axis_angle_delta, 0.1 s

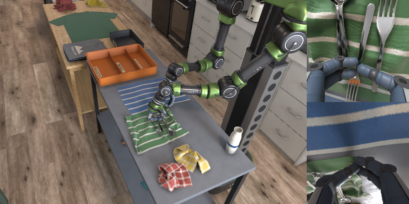R 508 -97 25, 0 34 -94, -100 8 3, 0, tips 0 -3 142, 12 3 144, -12 5 144. L 621 -12 13, -18 0 -98, 98 -3 -17, 0, tips 0 7 128, 12 -8 131, -12 -10 130. Base. Camera 1150 924 1083, -35 -67 -65, -90 42 5

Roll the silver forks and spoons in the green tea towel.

right position: 0.0 0.0 0.0; thumb: 0.0 1.7 -1.1; index: 0.0 -1.4 -0.8; middle: 0.0 -1.4 -0.8
left position: 0.2 0.3 0.6; rotation: 0.01 -1.00 0.03 0.5; thumb: 0.0 -0.3 -0.2; index: 0.0 0.4 -0.2; middle: 0.0 0.1 -0.1
base: 0.0 0.0 0.0
